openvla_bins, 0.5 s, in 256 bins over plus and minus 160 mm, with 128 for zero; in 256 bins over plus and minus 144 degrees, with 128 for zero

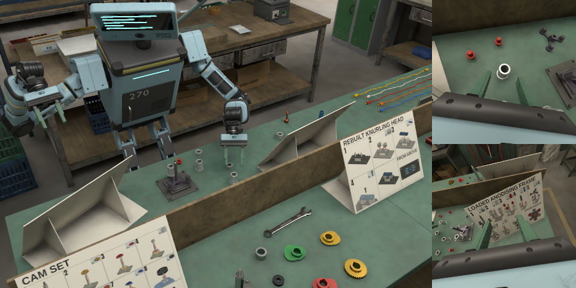R -553 -72 1326, 46 88 -13, -81 35 -47, 54. L 76 80 1649, 0 99 -12, -100 0 -1, 54. Base. Camera 1130, 0 -80 -60

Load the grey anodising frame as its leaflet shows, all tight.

128 128 128 128 128 128 125 128 135 127 128 128 128 126 128 128 128
